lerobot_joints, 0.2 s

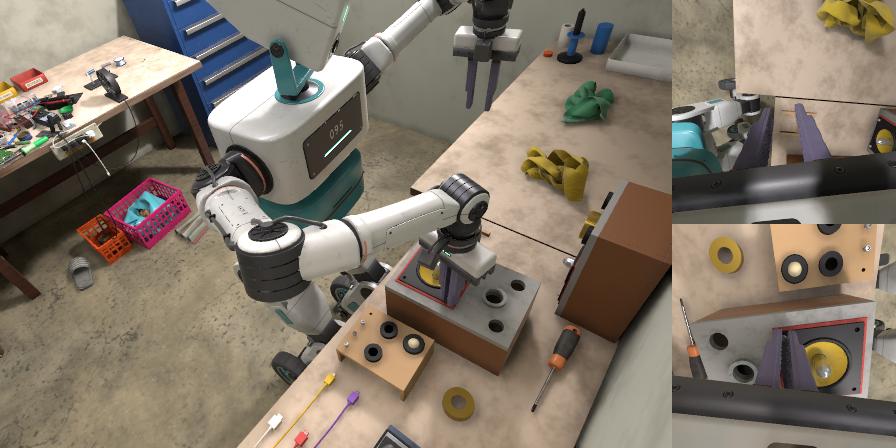R joints 112 28 -110 98 -72 79 -7, 458 -114 140, 0 -1 -100, -95 32 0, 8. L joints 138 67 -105 116 -60 109 -32, 335 310 297, 0 0 -100, 99 12 0, 31. Torso joints 268. Base. Camera 607 -576 853, -46 52 -72, 82 55 -12
{"right_j1.pos": 111.7, "right_j2.pos": 28.1, "right_j3.pos": -109.7, "right_j4.pos": 97.7, "right_j5.pos": -72.0, "right_j6.pos": 79.3, "right_j7.pos": -7.1, "right_grip.pos": 6, "left_j1.pos": 137.7, "left_j2.pos": 67.0, "left_j3.pos": -104.6, "left_j4.pos": 116.0, "left_j5.pos": -59.9, "left_j6.pos": 108.5, "left_j7.pos": -31.5, "left_grip.pos": 24, "t1.pos": 267.7, "forward.pos": 0.0, "left.pos": 0.0, "turn_left.pos": 0.0}

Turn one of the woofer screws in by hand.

{"right_j1.pos": 113.6, "right_j2.pos": 27.4, "right_j3.pos": -112.6, "right_j4.pos": 98.0, "right_j5.pos": -70.5, "right_j6.pos": 76.8, "right_j7.pos": 21.5, "right_grip.pos": 0, "left_j1.pos": 137.6, "left_j2.pos": 67.2, "left_j3.pos": -104.7, "left_j4.pos": 116.2, "left_j5.pos": -60.1, "left_j6.pos": 108.3, "left_j7.pos": -31.6, "left_grip.pos": 24, "t1.pos": 269.6, "forward.pos": 0.1, "left.pos": 0.0, "turn_left.pos": 0.0}
